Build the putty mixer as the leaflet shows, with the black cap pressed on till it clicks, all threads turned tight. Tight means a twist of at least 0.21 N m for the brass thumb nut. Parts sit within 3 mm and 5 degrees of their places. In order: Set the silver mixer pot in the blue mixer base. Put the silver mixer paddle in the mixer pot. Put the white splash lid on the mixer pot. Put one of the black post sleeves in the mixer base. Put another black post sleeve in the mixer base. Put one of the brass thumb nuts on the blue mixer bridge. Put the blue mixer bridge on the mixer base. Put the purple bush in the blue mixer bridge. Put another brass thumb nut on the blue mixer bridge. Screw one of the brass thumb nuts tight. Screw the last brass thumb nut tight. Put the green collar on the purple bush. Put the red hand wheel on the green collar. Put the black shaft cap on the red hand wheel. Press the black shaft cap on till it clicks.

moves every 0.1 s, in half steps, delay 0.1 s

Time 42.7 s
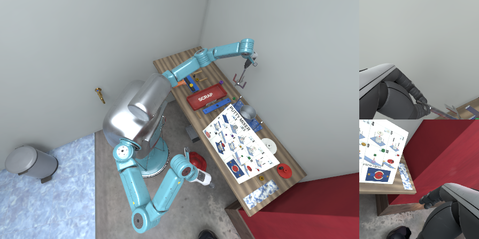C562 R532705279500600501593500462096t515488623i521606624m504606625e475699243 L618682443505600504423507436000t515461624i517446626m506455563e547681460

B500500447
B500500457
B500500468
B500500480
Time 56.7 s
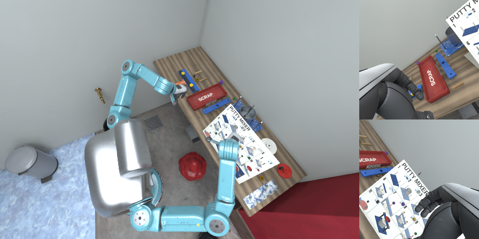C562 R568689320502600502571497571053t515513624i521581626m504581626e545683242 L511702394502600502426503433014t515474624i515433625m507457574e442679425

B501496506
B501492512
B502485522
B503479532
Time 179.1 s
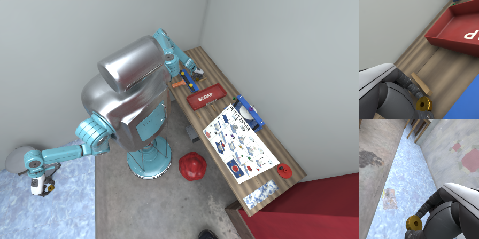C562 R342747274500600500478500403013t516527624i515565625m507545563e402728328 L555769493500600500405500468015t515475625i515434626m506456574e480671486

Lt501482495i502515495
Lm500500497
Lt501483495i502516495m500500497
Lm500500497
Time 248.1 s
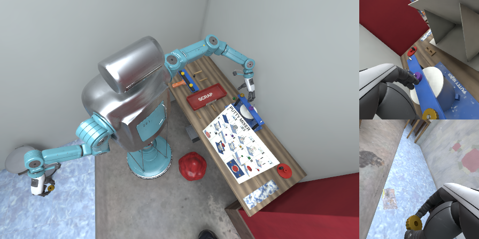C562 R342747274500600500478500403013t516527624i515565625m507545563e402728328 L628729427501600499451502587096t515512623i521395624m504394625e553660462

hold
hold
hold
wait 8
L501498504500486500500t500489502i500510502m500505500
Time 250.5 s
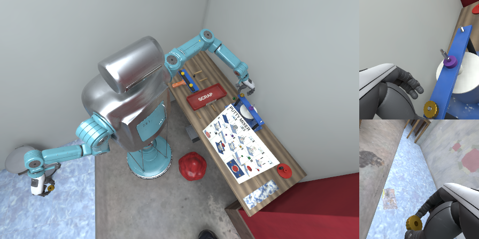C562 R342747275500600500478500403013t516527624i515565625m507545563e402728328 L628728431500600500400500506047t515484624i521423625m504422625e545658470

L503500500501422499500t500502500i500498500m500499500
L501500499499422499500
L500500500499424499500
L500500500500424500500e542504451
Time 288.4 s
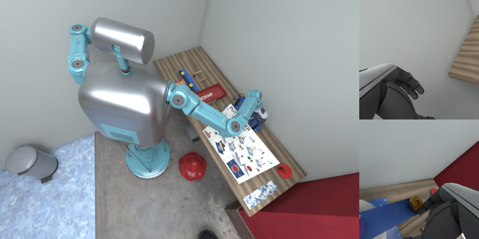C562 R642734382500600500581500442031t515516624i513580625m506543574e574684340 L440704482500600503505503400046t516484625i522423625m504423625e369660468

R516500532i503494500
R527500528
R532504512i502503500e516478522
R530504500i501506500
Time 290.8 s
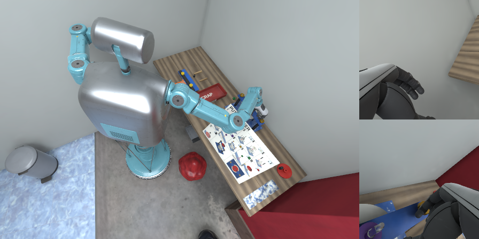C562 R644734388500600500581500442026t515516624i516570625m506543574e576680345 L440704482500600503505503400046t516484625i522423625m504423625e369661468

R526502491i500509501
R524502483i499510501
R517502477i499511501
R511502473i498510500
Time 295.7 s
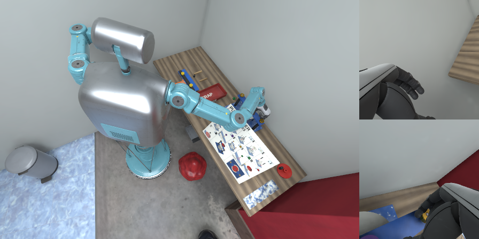C562 R648734387500600501582500443026t515516624i517571625m506543574e578678347 L440704482500600503505503400046t516484625i522423625m504423625e369661468

R506502470i498510500
R497502469
R494502477i498502499
Ri499498499
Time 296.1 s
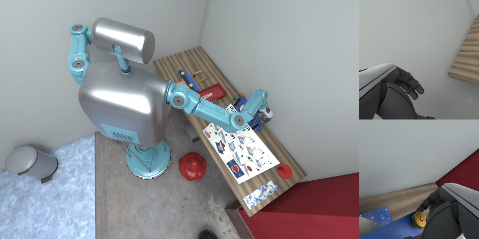C562 R650734382500600501582500442032t515516624i516583626m506543574e577679345 L441704482500600503505503400046t516484625i522423625m504423625e370661468

Ri500495500
hold
Ri500496500
R497500499
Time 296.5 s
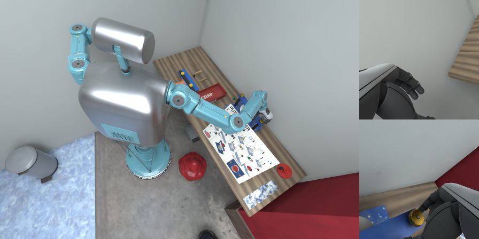C562 R650734381500600500582500442031t515516624i515580626m506543574e576680344 L441704482500600503505503400046t516484625i522423625m504423625e369661468

R492500495i500496500
R484500491i500496500
R478500491
R475500496i500495499e492504484
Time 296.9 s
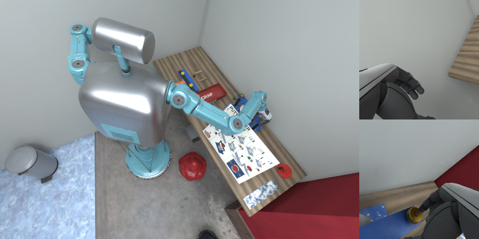C562 R648734380500600500582500442031t515515624i515581626m506543574e575681342 L441704482500600503505503400046t516484625i522423625m504423625e369661468

R474500505i501494499
R479500512
R484500521i501496500
R490500525
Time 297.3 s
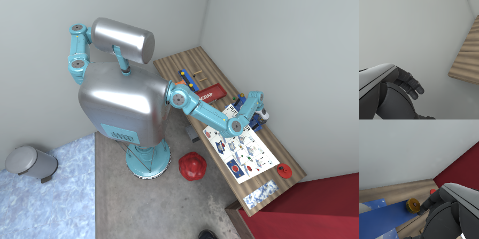C562 R643734380500600500581500442030t515515624i515578625m506543574e574682339 L441704482500600503505503400046t516484625i522423625m504423625e369661468

R498498529i501496500
R506500530
R518500527
R525502521i502502501
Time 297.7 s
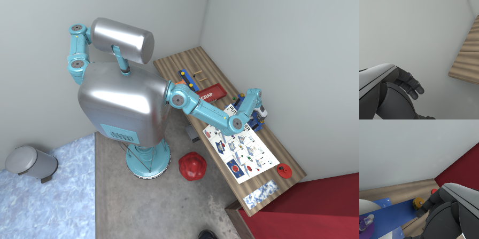C562 R642734385500600500581500442027t515516624i515572625m506543574e575681342 L440704482500600503505503400046t516484625i522423625m504423625e369661468

R527502509i501505501
R527502499i501507501
R526502491i500509501
R524502485i499510501
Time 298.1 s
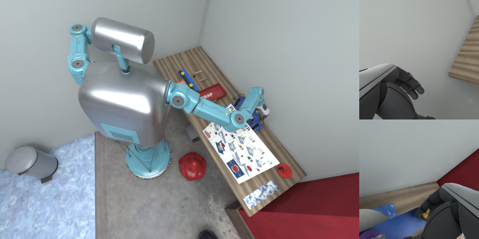C562 R647734388500600501582500442026t515516624i517570625m506543574e578679346 L440704482500600503505503400046t516484625i522423625m504423625e369661468

R517502477i498511501
R511502473i498510500
R502502470i498509500
R494502470i497504500e493504479
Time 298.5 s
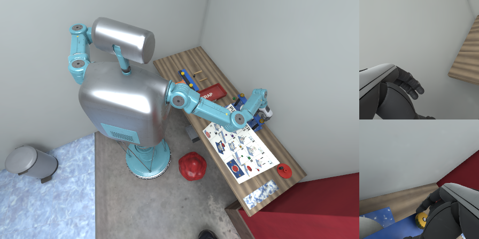C562 R650734384500600501582500443032t515516624i517581626m506543574e578678346 L441704482500600503505503400046t516484625i522423625m504423625e369661468

R487502477i498500500
R481500482i500495500
R465500481i501494500
R453500483
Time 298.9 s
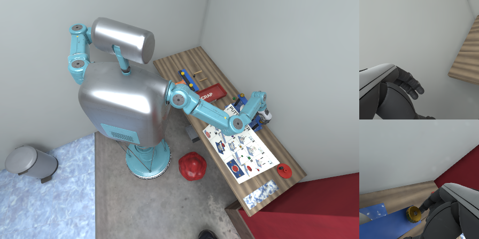C562 R647734379500600500582500442032t515516624i515581626m506543574e575680341 L441704482500600503505503400046t516484625i522423625m504423625e369660468

R457500509
R468500541
R495500562
R520500561e532466552
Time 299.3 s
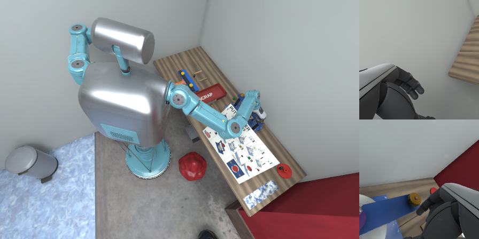C562 R639734383500600500582500442030t515516624i515578626m506543574e573683338 L440704482500600503505503400046t516484625i522423625m504423625e369661468

R543500542e532460554
R557498518e526464548
R559498487e515478529
R551498465
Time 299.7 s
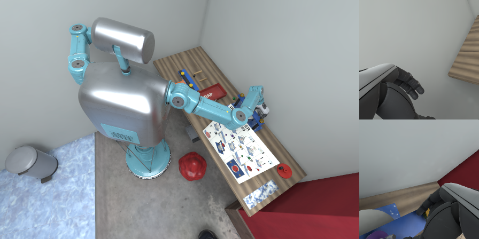C562 R648734390500600500582500442030t515516624i515578626m506543574e579676349 L441704482500600503505503400046t516484625i522423625m504423625e369661468

R523504447
R499504445500494500500
R493504462500460500500
R496500484500422500500
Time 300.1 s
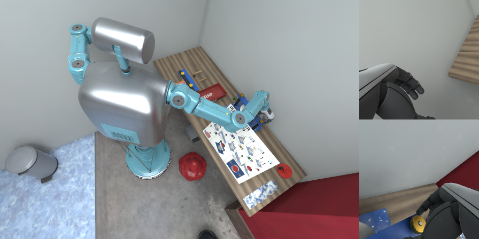C562 R652735380499600500584501446030t515516624i515578626m506543574e578677346 L441704482500600503505503400046t516484625i522423625m504423625e369660468

R500498494500404500500
R501498497500400500500e470510447
R500500500502402499500
R500500500502404499500e492490477
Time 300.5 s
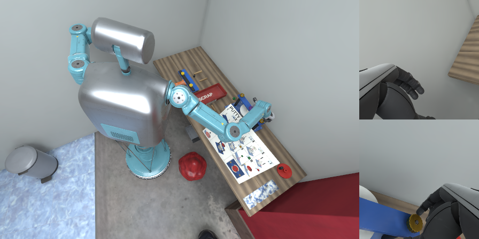C562 R652734379499600500599501510030t515516624i515578626m506543574e571681333 L441704482500600503505503400046t516484625i522423625m504423625e369661468

R500500500500410500500
R503500501500412500500
R501500502502430499500
R499500503502460499500
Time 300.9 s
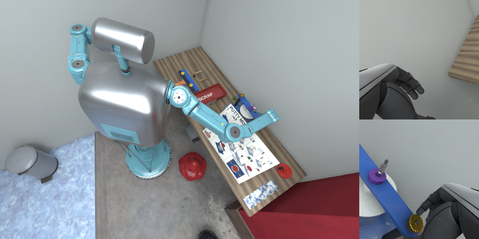C562 R652735379499600500575501566030t515516624i515578626m506543574e571680332 L441704482500600503505503400046t516484625i522423625m504423625e369661468

hold
hold
R500500500
Rt500502500i500497500
R501500497t500507500i500491500
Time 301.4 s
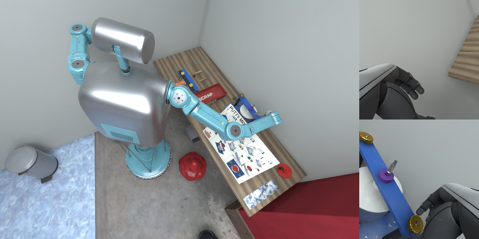C562 R652734379499600500567500574030t515516624i515578626m506543574e572680334 L441704482500600503505503400046t516484625i522423625m504423625e369661468

Rt500511500i500487500
Rt500511500i500487500
R499502498t500510500i500493500
Rt500502499i501493498
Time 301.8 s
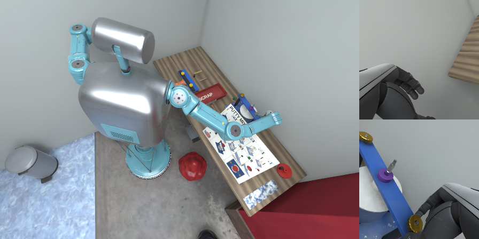C562 R652734379499600500567500574016t515525625i515569626m506543574e572680334 L441704482500600503505503400046t516484625i522423625m504423625e369661468

Rt501511496i502483494m500500497
Rt502521492i504472489
Rt503524491i505470488m500500497
Rt503526491i506469488m500500497
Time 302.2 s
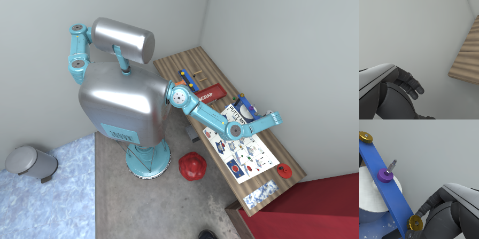C562 R653735379499600500567500574012t515528623i515566625m506544572e572680334 L441704482500600503505503400046t516484625i522423625m504423625e369661468

Rt502525491m500500497
R499500498498506501500m500500497
R499500496498510501500i506469487m500500497
R499500496500514500500
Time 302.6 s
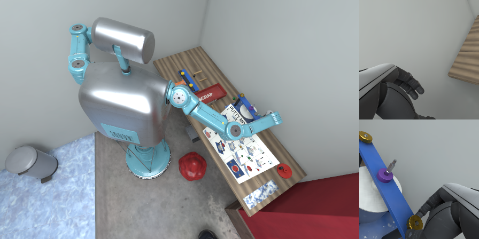C562 R653735379499600500568500573011t516529624i515566626m506544569e572680334 L441704482500600503505503400046t516484625i522423625m504423625e369661468

R499500496500514500500m500500497
R497500497500514500500
R497500497498516501500m500500497e496492489
R499500496498524501500
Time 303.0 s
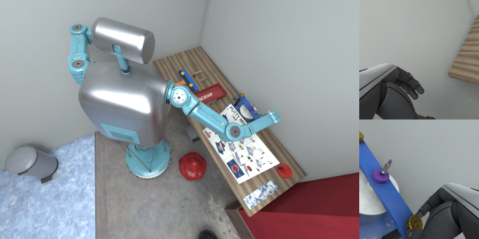C562 R653735379499600500574500567011t516529624i515566626m506544565e571680332 L441704482500600503505503400046t516484625i522423625m504423625e369661468

R499500496498534501500
R499500496500540500500t501525491m500501499
R497500497500542500500
R497500497500542500500
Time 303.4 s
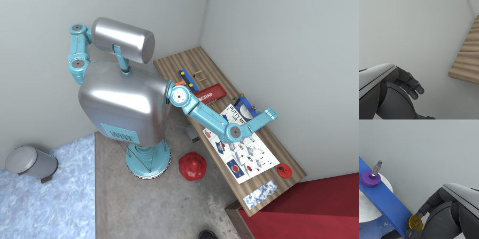C562 R653735379499600500587501549011t516529624i515566626m506544563e570679330 L441704482500600503505503400046t516484625i522423625m504423625e369660468

R499500496498542501500
R499500496498542501500
R497500499498542501500e507492508
R497500499500542500500
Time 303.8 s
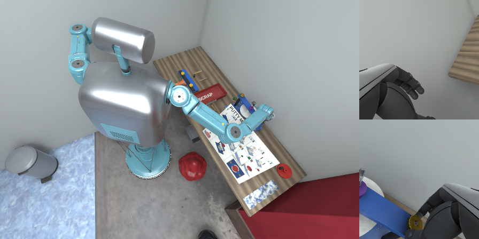C562 R652735379499600500597501522012t516529624i515566626m506545563e571679330 L441704482500600503505503400046t516484625i522423625m504423625e369660468

R499500498500542500500
R499500496500542500500
R497498499498542501500
R497498499498542501500
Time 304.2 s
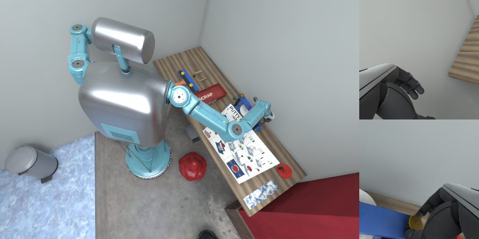C562 R653735379499600501600501493012t516528624i515565625m506545563e572678333 L441704482500600503505503400046t516484625i522423625m504423625e369660468

R497498499498542501500
R497498499500542500500e518482527
R497498499500542500500
R497500499501542502500
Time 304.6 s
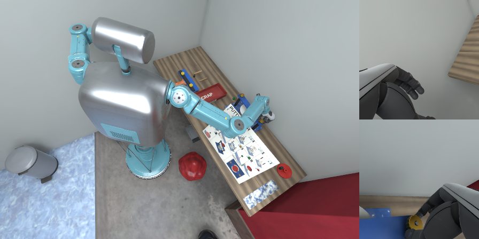C562 R652735379499600500594501465012t516528624i515566626m506545563e576676338 L441704482500600503505503400046t516484625i522423625m504423625e369660468

R498500501501542502500
R498500501498542501500
R498500501498540501500
R497498499500526500500
